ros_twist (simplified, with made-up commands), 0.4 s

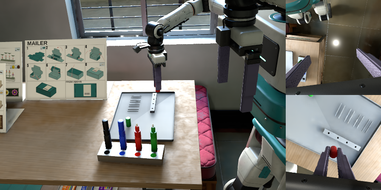R 384 -412 895, 0 0 -100, 7 -100 0, 20. L 310 207 1200, 0 0 -100, 0 100 0, 128. Base. Camera 599 831 1591, -10 -86 -51, -99 16 -7

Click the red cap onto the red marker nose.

right_twist: {linear: {x: 0.086, y: 0.197, z: 0.095}, angular: {x: -0.01, y: -0.01, z: 0.00}}
right_gripper: {position: 0.000}
left_twist: {linear: {x: 0.000, y: 0.000, z: 0.000}, angular: {x: 0.00, y: 0.00, z: 0.00}}
left_gripper: {position: 0.128}
cmd_vel: {linear: {x: 0.000, y: 0.000}, angular: {z: 0.000}}
